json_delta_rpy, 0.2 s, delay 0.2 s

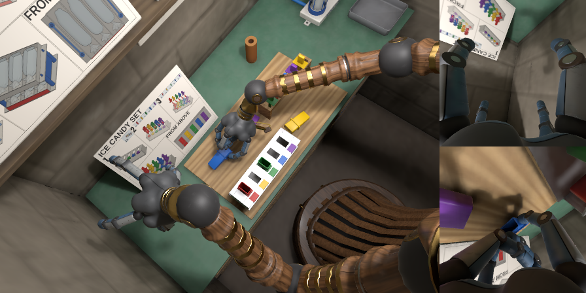R 623 280 49, -6 61 -79, -6 79 61, 0, tips 0 34 114, 30 0 180, 0 -7 140, -30 0 180. L 566 576 422, 59 40 -71, -80 12 -59, 195, tips 0 110 179, 110 0 179, 0 -110 179, -110 0 179. Base. Camera 271 431 1211, 31 -11 -94, -63 -77 -11

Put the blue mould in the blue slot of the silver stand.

{"right": {"position": {"x": -3.9, "y": -4.2, "z": 42.9}, "rotation": {"roll": 0.4, "pitch": -0.4, "yaw": 0.6}, "thumb": {"thumb_x": 0.0, "thumb_y": -0.4, "thumb_z": -1.3}, "middle": {"middle_x": -0.7, "middle_y": 0.7, "middle_z": 1.1}, "ring": {"ring_x": -0.6, "ring_y": 1.1, "ring_z": 0.6}}}
